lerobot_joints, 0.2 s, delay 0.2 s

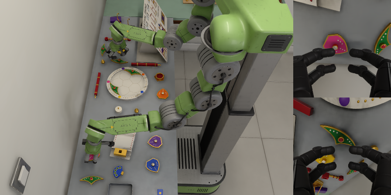R joints 18 -1 29 63 141 95 105, 504 -377 50, 13 -22 -97, 87 50 0, 25, tips 18 -21 131, 18 21 131, -18 20 130, -18 -20 130. L joints 11 3 25 62 30 -92 -71, 564 276 57, 24 0 -97, -3 100 -1, 25, tips 18 20 131, 18 -21 131, -18 -20 130, -18 20 131. Torso joints 823. Base. Camera 286 797 1269, 2 -58 -82, -100 -3 0
{"right_j1.pos": 17.6, "right_j2.pos": -1.5, "right_j3.pos": 28.6, "right_j4.pos": 63.3, "right_j5.pos": 141.3, "right_j6.pos": 95.2, "right_j7.pos": 104.7, "right_grip.pos": 20, "right_thumb_x.pos": 18.4, "right_thumb_y.pos": -20.6, "right_thumb_z.pos": 130.9, "right_index_x.pos": 18.4, "right_index_y.pos": 20.7, "right_index_z.pos": 130.6, "right_middle_x.pos": -18.4, "right_middle_y.pos": 19.8, "right_middle_z.pos": 130.2, "right_ring_x.pos": -18.4, "right_ring_y.pos": -19.8, "right_ring_z.pos": 130.4, "left_j1.pos": 10.5, "left_j2.pos": 3.3, "left_j3.pos": 25.4, "left_j4.pos": 62.4, "left_j5.pos": 30.0, "left_j6.pos": -92.1, "left_j7.pos": -71.5, "left_grip.pos": 20, "left_thumb_x.pos": 18.4, "left_thumb_y.pos": 20.3, "left_thumb_z.pos": 130.7, "left_index_x.pos": 18.4, "left_index_y.pos": -20.8, "left_index_z.pos": 130.8, "left_middle_x.pos": -18.4, "left_middle_y.pos": -20.1, "left_middle_z.pos": 130.4, "left_ring_x.pos": -18.4, "left_ring_y.pos": 20.2, "left_ring_z.pos": 130.7, "t1.pos": 823.3, "forward.pos": 0.0, "left.pos": 0.0, "turn_left.pos": 0.0}

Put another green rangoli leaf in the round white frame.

{"right_j1.pos": 17.6, "right_j2.pos": -1.5, "right_j3.pos": 28.6, "right_j4.pos": 63.3, "right_j5.pos": 141.3, "right_j6.pos": 95.2, "right_j7.pos": 104.7, "right_grip.pos": 20, "right_thumb_x.pos": 18.4, "right_thumb_y.pos": -21.0, "right_thumb_z.pos": 130.8, "right_index_x.pos": 18.4, "right_index_y.pos": 21.2, "right_index_z.pos": 130.8, "right_middle_x.pos": -18.4, "right_middle_y.pos": 20.1, "right_middle_z.pos": 130.3, "right_ring_x.pos": -18.4, "right_ring_y.pos": -19.6, "right_ring_z.pos": 130.3, "left_j1.pos": 21.3, "left_j2.pos": 11.1, "left_j3.pos": 21.9, "left_j4.pos": 55.8, "left_j5.pos": 31.9, "left_j6.pos": -89.2, "left_j7.pos": -85.5, "left_grip.pos": 20, "left_thumb_x.pos": 18.4, "left_thumb_y.pos": 20.1, "left_thumb_z.pos": 130.6, "left_index_x.pos": 18.4, "left_index_y.pos": -21.1, "left_index_z.pos": 130.5, "left_middle_x.pos": -18.4, "left_middle_y.pos": -19.9, "left_middle_z.pos": 130.6, "left_ring_x.pos": -18.4, "left_ring_y.pos": 19.9, "left_ring_z.pos": 130.6, "t1.pos": 823.3, "forward.pos": 0.0, "left.pos": 0.1, "turn_left.pos": 0.0}
